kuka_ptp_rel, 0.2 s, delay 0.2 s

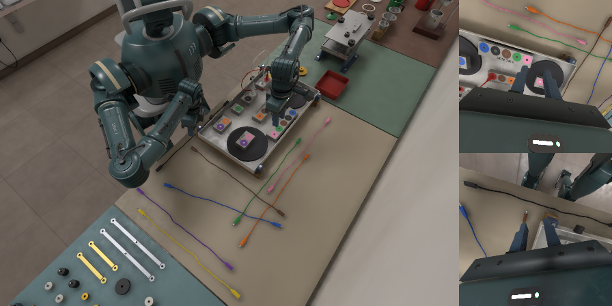R joints 89 23 -83 135 99 -97 74, 234 -60 95, -7 -5 -100, -63 78 0, 32. L joints 108 39 -92 103 100 -95 -102, 457 153 185, 9 2 -100, 24 -97 0, 32. Torso joints 321. Base. Camera 779 -360 924, -39 34 -86, 67 74 0

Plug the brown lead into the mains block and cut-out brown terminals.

R: PTP_REL {A1 -1.36, A2 1.88, A3 -0.92, A4 -2.82, A5 3.41, A6 -0.42, A7 2.17}
L: PTP_REL {A1 -1.81, A2 -2.22, A3 -1.53, A4 -0.16, A5 -7.22, A6 4.02, A7 0.04}
